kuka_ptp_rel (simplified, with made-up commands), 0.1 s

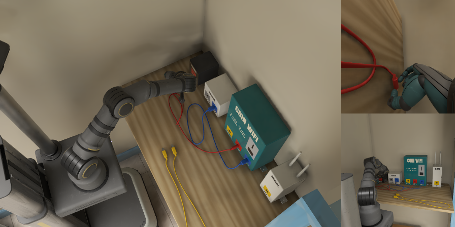R joints -28 51 -17 73 68 66 -155, 539 282 846, 39 31 -87, -61 79 0, 13, tips 14 21 91, 14 57 92, 6 37 62. Torso joints 493. Base. Camera 251 -518 2254, 13 41 -90, 93 -37 -4

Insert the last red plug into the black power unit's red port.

PTP_REL {A1 -0.02, A2 -0.87, A3 -0.10, A4 0.34, A5 -0.39, A6 0.33, A7 0.44}
GRIP(13.3)
